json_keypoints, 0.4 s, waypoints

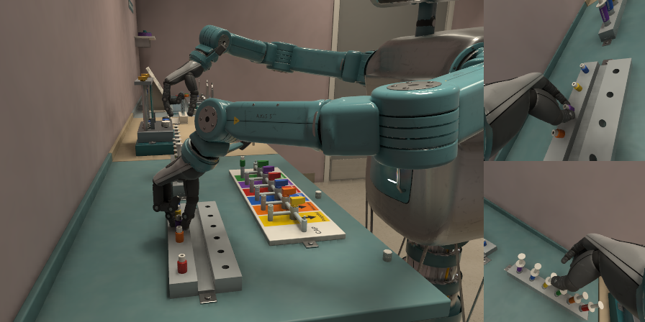R 632 -195 194, -2 24 -97, 100 10 0, 21, tips 15 22 124, 15 72 125, 6 44 74. L 625 165 41, 0 0 -100, -87 49 0, 3, tips 15 -33 125, 16 -57 126, 6 -43 74. Base. Camera 573 833 335, -10 -96 -26, -99 10 0
{"right": {"points": [634.9, -223.9, 310.3, 611.7, -197.1, 193.9, 652.6, -193.1, 193.9], "thumb": [15.4, 21.9, 124.5], "index": [15.3, 72.2, 125.4], "middle": [6.0, 43.7, 74.5]}, "left": {"points": [625.2, 165.4, 161.1, 614.8, 170.8, 41.1, 634.4, 159.6, 41.1], "thumb": [15.0, -32.8, 124.8], "index": [15.8, -57.4, 126.1], "middle": [6.3, -43.2, 74.1]}, "base": [0.0, 0.0, 0.000]}

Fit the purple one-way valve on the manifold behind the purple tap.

{"right": {"points": [635.0, -223.7, 310.4, 611.6, -196.9, 193.9, 652.8, -192.9, 193.9], "thumb": [15.5, 21.5, 124.5], "index": [15.0, 72.5, 125.4], "middle": [5.9, 43.7, 74.6]}, "left": {"points": [624.7, 164.7, 169.4, 615.4, 169.4, 49.5, 632.8, 159.5, 49.4], "thumb": [18.1, -58.7, 114.0], "index": [21.2, -31.2, 113.4], "middle": [6.4, -43.4, 68.7]}, "base": [0.0, -0.2, 0.000]}
